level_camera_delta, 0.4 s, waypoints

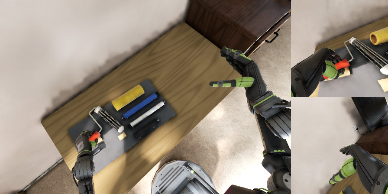R 227 407 267, -88 20 42, 39 -20 90, 96, tips 15 -12 123, 21 106 124, 4 106 125, -13 107 122, -28 104 102. L -271 821 111, 15 94 29, 70 11 -70, 24, tips 16 -31 124, 21 -69 125, 4 -69 125, -13 -68 121, -28 -67 109. Base. Camera 1668, 0 92 38, 100 0 0

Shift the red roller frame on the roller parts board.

R500500500 L499466500500500500484t504468486i500520493m500510497r501506498l500502500 B500500500
